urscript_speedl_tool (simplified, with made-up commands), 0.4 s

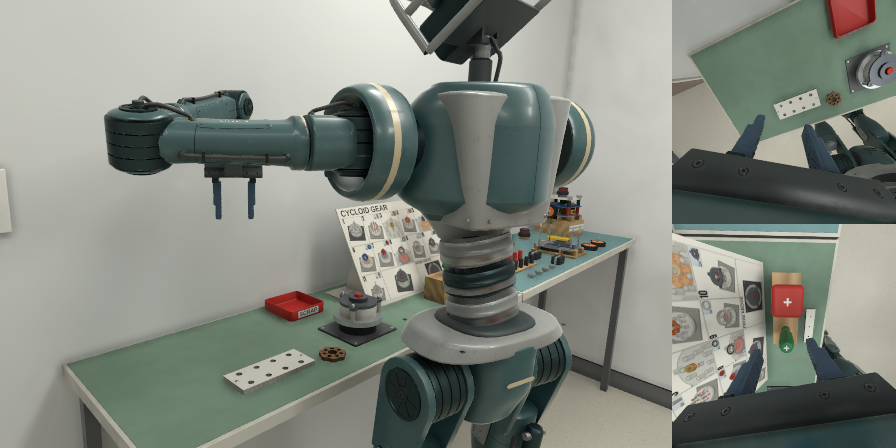R 350 250 1414, 0 100 -1, 85 0 -53, 60. L -200 178 966, 0 100 0, 99 0 16, 52. Base. Camera 503, 0 20 98, 100 -2 0

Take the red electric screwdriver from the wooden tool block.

right: speedl(in_tool([0.123, 0.020, -0.007, 0.00, 0.00, 0.46]), a=5)
right: rq_move(115)
left: speedl(in_tool([0.000, 0.000, 0.000, 0.00, 0.00, 0.00]), a=5)
left: rq_move(134)
set_base([0.000, 0.000, 0.000])
